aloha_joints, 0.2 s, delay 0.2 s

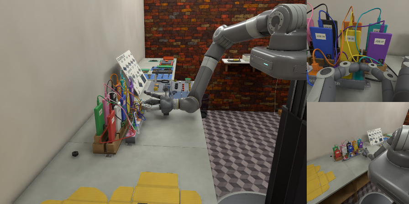R joints 73 98 29 94 -42 -78 87, 643 -286 869, 100 -8 -3, -8 -100 3, 0, tips 0 -8 159, 30 126 156, 0 11 162, -30 126 156. Torso joints 921. Base. Camera 583 951 1338, 0 -94 -34, -100 1 -1
[1.266, 1.709, 0.514, 1.638, -0.730, -1.356, 1.523, 0.00, 0.000, -0.008, 0.159, 0.030, 0.126, 0.156, 0.000, 0.011, 0.162, -0.030, 0.126, 0.156, 0.921, 0.000, 0.000, 0.000]

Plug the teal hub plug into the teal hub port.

[1.258, 1.734, 0.509, 1.603, -0.739, -1.353, 1.536, 0.00, 0.000, 0.002, 0.151, 0.030, 0.128, 0.154, 0.000, 0.001, 0.156, -0.030, 0.126, 0.156, 0.920, 0.000, 0.000, 0.000]
